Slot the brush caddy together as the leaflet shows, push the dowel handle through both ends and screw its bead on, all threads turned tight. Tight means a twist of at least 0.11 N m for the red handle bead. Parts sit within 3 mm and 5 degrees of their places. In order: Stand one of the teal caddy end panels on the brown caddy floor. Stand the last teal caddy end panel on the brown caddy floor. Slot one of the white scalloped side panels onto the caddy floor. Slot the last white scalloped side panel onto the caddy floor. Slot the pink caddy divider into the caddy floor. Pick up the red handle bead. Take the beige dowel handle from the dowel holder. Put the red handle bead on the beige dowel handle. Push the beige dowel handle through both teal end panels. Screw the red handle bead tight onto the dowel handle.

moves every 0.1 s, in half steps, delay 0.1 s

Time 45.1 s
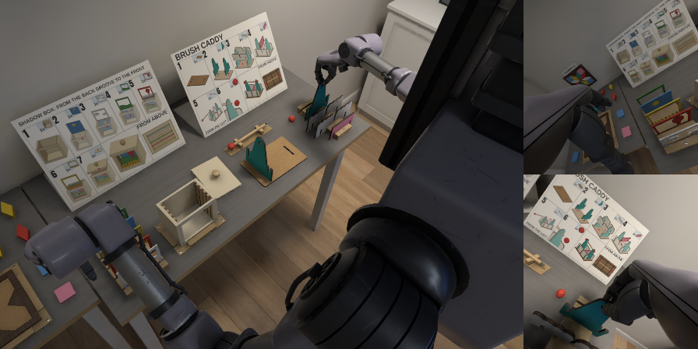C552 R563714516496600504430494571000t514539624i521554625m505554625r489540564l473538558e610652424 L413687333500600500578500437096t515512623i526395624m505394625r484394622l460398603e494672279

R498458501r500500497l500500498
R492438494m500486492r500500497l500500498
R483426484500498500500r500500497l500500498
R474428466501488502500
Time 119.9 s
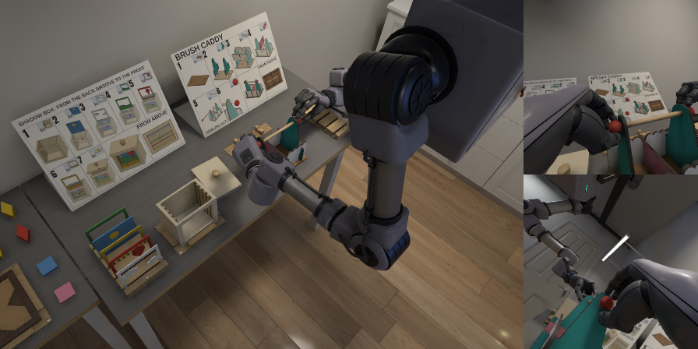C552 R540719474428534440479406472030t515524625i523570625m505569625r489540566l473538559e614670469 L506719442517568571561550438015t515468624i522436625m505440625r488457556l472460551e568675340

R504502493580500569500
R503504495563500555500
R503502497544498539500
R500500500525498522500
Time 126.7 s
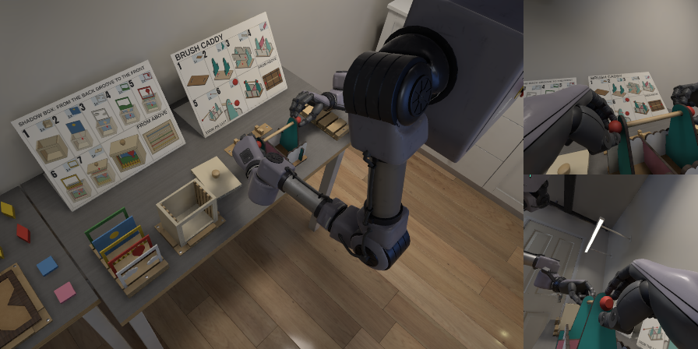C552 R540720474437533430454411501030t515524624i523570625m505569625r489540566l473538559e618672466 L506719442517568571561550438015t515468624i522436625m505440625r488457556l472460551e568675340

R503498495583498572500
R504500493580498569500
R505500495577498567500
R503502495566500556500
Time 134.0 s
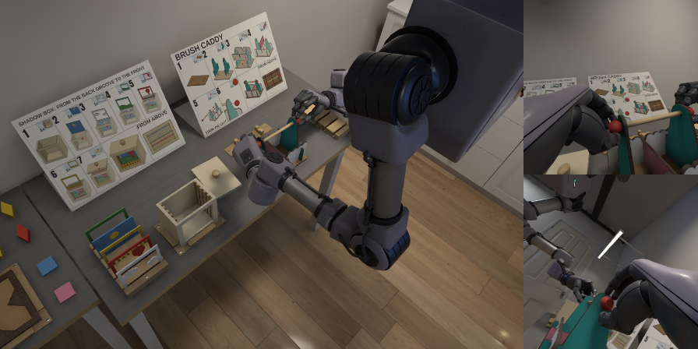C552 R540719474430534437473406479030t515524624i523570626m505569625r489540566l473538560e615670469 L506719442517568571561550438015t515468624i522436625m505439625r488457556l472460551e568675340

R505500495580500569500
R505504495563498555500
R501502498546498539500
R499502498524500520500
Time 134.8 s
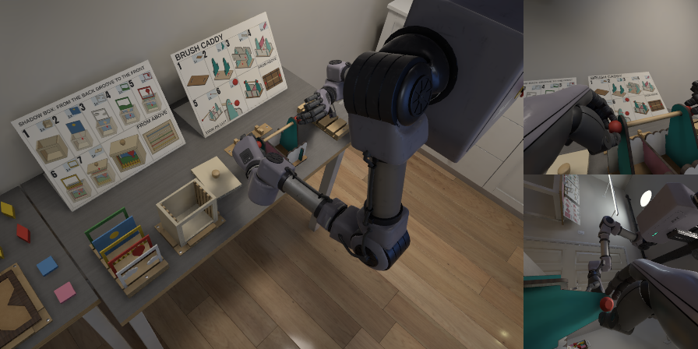C552 R540719473412522458522440423030t515524624i523570626m505569625r489540566l473538560e615671467 L506719442517568571561550438015t515468624i522436625m505439625r488457556l472460551e568675340

R498498501495500495500t500504500i499494500m500495500
R500498500494500493500i499494500m500495500
R500500500489500491500t500504500i499494500m500495500
R499500502478500481500t500503500m500496500
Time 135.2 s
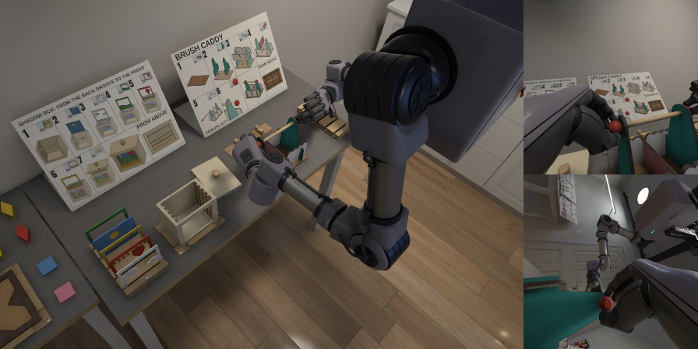C552 R540719473413523457520437425023t515527624i522565626m505565625r489540566l473538560e615671467 L506719442517568571561550438015t515468624i522436625m505439625r488457556l472460551e568675340

R497498503464500469500t501500500i500498499m500499500
R497498503445500451500t501509498i500494498m500497498r500500499l500500499
R497498505428500435500t502519494i499490496m500492496r500500497l500500497
R495500505420500429500t503526491i499487496m500488495
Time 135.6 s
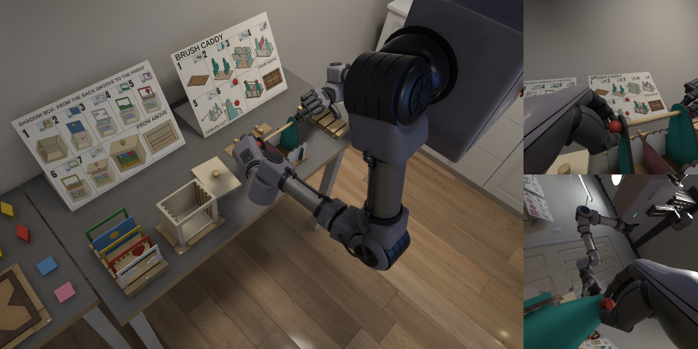C552 R540719473420531449502416446019t515528624i522562625m505563625r489540566l473538559e614670468 L506719442517568571561550438015t515468624i522436625m505440625r488457556l472460551e568675340

R495502505418500430500t503526490i499486495m500487494r500500497l500500498
R495502505420500429500t504526490i499484495m500486494r500500497l500500498
R497504503420500429500t503524491l500500498
R497506503420502429500t503523491i499484494r500500497l500500498
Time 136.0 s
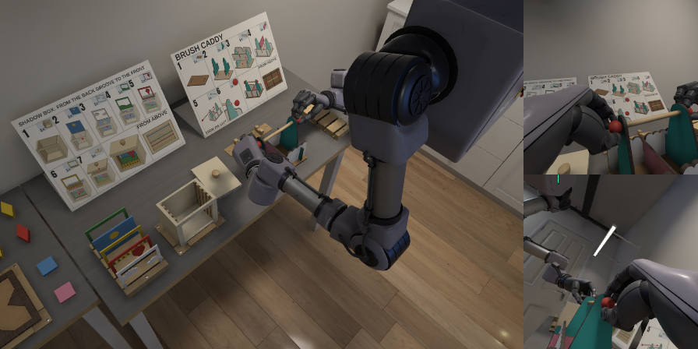C552 R540719474438532428453412501015t515532623i522562625m505562625r489541562l473538556e616671467 L506719442517568571561550438015t515468624i522436625m505440625r488457556l472460551e568675340

R497508503419502427500t503521493i499486495m500488495l500500498
R498510501419502427500t502519494i499488496m500490496r500501497l500501498
R500510500420502429500t502517494i499489496m500491496r500501497l500501498
R501510498420500429500t501515496i499490497m500492497l500501498
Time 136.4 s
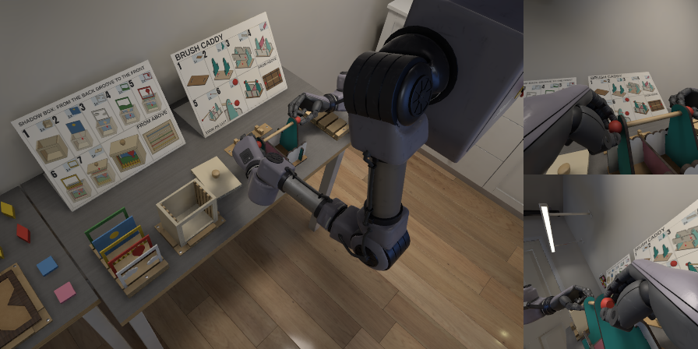C552 R540719474452513413416464542016t515531624i522561626m505561625r488541559l473538553e624675459 L506719442517568571561550438015t515468624i522436625m505440625r488457556l472460551e568675340

R501510496419500427500t501514496i499491497m500493497r500501498
R503508495422500429500l500501499
R505508495422500429500t501514496r500501499
R505506495422500429500l500501499
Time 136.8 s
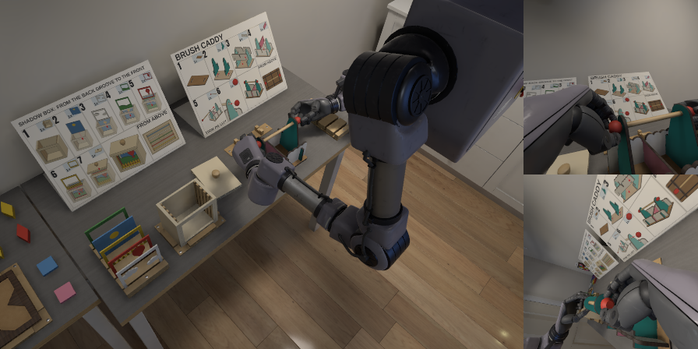C552 R540720474451485414417539540016t515530624i522561626m505562625r488542556l472539552e630677452 L506719442517568571560550438015t515468624i522436625m505439625r488457556l472460551e568675340

R504504493420500429500
R504502493420500429500
R505500495419500427500
R503500495419498427500
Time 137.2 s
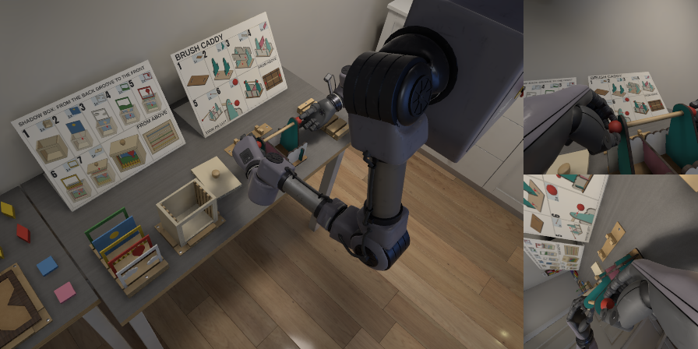C552 R540720473437467430454589499016t515530624i522561625m505561625r488543555l472540551e630677449 L506719442517568571560550438015t515468624i522436625m505439625r488457556l472460551e568675340

R503498495420498429500
R503496497418500430500
R503494497418500430500
R501494498419498427500
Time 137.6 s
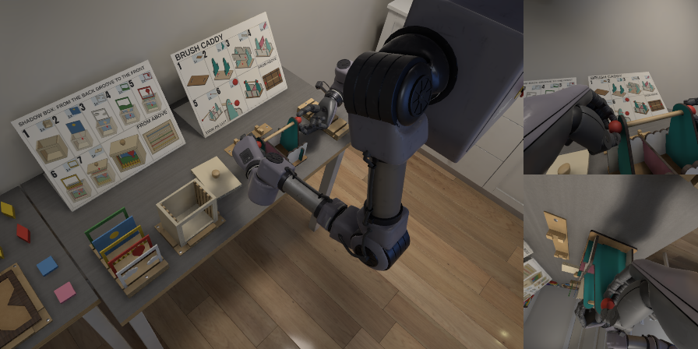C552 R541720473419469450504582443016t514530624i522561625m505562625r488543555l472540551e626677453 L506719442517568571561550438015t515468624i522436625m505439625r488457556l472460551e568675340

R499492498422498431500
R500492500437498445500
R500496500454498461500t502515495
R500498500476500480500t502513497i499492498m500494498
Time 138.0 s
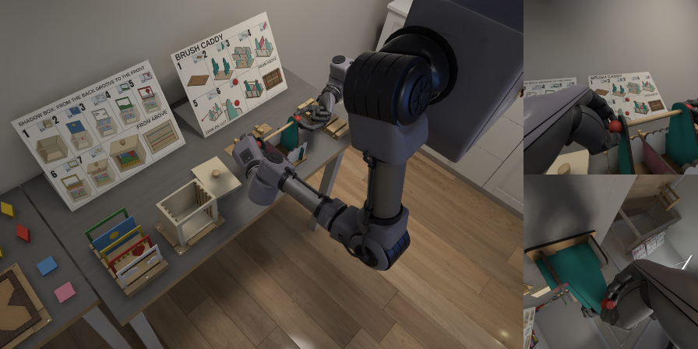C552 R541719473408489462533529410016t514530624i522561625m505562625r488543555l472540551e621675459 L506719442517568571561550438015t515468624i522436625m505440625r488457556l472460551e568675340

Rt502510497i500494498m500495498
Rt502511497i499493498
Rt502511497
Rt501508498i500495499m500496499
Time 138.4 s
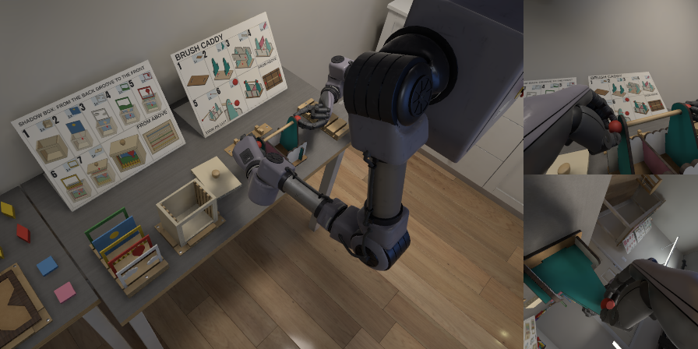C552 R541719473407494463535516408017t515530624i522561626m505562625r488543555l472540551e620674460 L506719442517568571561550438015t515468624i522436625m505440625r488457556l472460551e568675340

R500500500502500501500t500503499i500498499m500499499
R500500500508500506500t500499500i500500499m500501500
R500502500522500519500i500501500
R500504500536500533500t500499500i500501500m500501500
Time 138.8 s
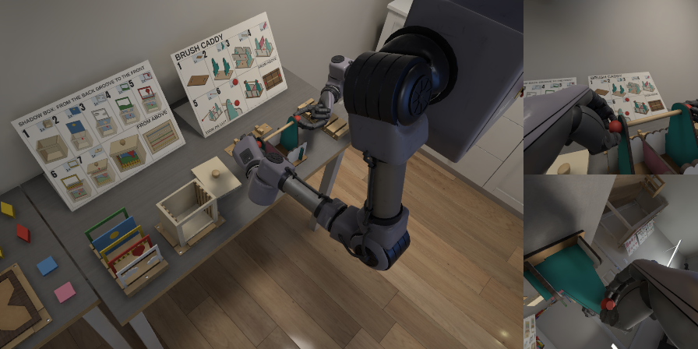C552 R541719473408492463535523409019t515528624i522562625m505563625r488543555l472540551e621674459 L506719442517568571561550438015t515468624i522436625m505440625r488457556l472460551e568675340

R498504501556500551500i500501500m500501500
R496506501572500565500t500497500i500502500m500503500
R496506501580500571500t500495500i501507500m500506500r500499503l500499502
R497504503582502570500r500499505l500499504
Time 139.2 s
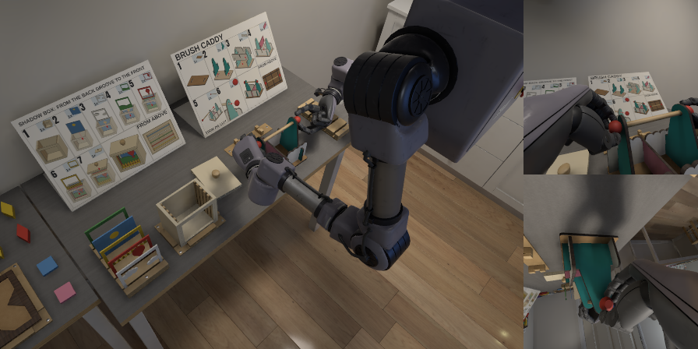C552 R540720473415473454515571431024t515526624i522565626m505565625r488543555l472540551e624676455 L506719442517568571561550438015t515468624i522436625m505440625r488457556l472460551e568675340

R497504505582502570500t500499500i500504500r500499505l500499504
R497504505583502572500r500499506l500499505
R495502505581502573500i500499500r500499505l500499504
R495498505580500571500r500499504l500499504
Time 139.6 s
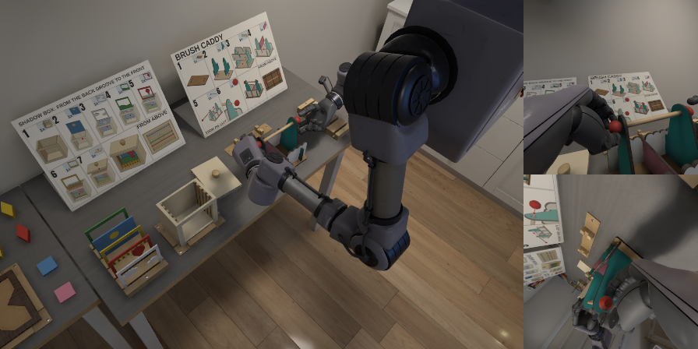C552 R540720473433466434466593486031t515524624i523570626m505569625r489541563l473539556e629677450 L506719442517568571561550438015t515468624i522436625m505440625r488457556l472460551e568675340

R495498505580502571500
R497498505580502571500
R497496505583502572500r500500501
R497494503580500571500
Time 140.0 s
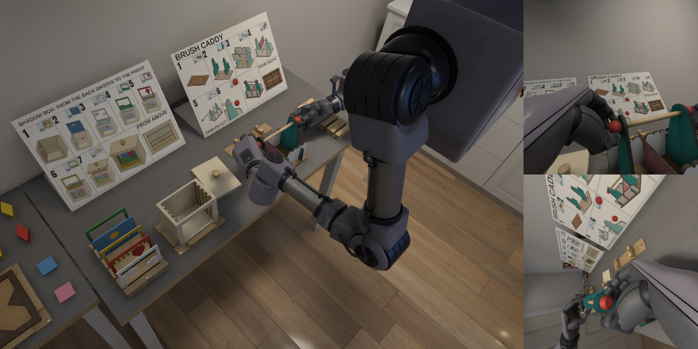C552 R540720473449480416423554534030t515524624i522569626m505569625r489540565l473538559e630677450 L506719442517568571561550438015t515468624i522436625m505440625r488457556l472460551e568675340

R499494502583500572500
R501494502583502572500
R500494500580500571500
R499492498581500573500
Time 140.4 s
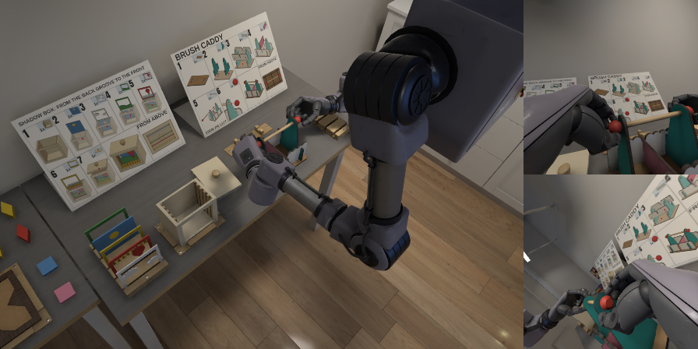C552 R540720474452507413413480546030t515524624i522569626m505569625r489540566l473538559e627676456 L506719442517568571561550438015t515468624i522436625m505440625r488457556l472460551e568675340

R502492499583500574500
R503496497580500569500
R503496497563500555500
R501498498545500541500
